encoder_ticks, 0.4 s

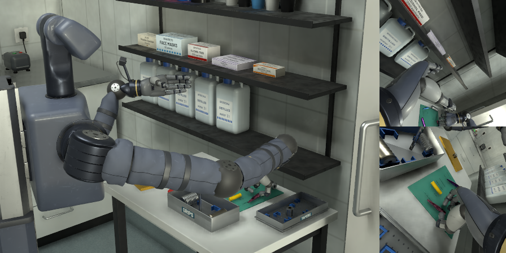R joints 72 12 -71 48 104 -78 -96, 622 -19 816, 19 10 -98, -51 86 -1, 10, tips 17 29 107, 17 65 108, 6 44 75, -10 40 66, -21 39 60. L joints 11 24 38 122 77 -64 64, 500 349 1108, 49 -86 9, -87 -50 0, 96, tips 15 12 123, 21 -106 124, 4 -106 125, -13 -107 122, -28 -104 102. Torso joints 619. Camera -145 -1388 1589, 35 88 -33, 93 -37 -2
2867,2186,1239,2596,3232,1163,958,10,17,29,107,17,65,108,6,44,75,-10,40,66,-21,39,60,2176,2326,2481,3439,2928,1316,2779,96,15,12,123,21,-106,124,4,-106,125,-13,-107,122,-28,-104,102,619

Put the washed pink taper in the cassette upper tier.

2852,2177,1240,2576,3225,1172,939,11,17,29,107,17,65,108,6,44,75,-10,40,67,-21,39,60,2177,2326,2481,3439,2928,1316,2779,96,15,12,123,21,-106,124,4,-106,125,-13,-107,122,-28,-104,102,619
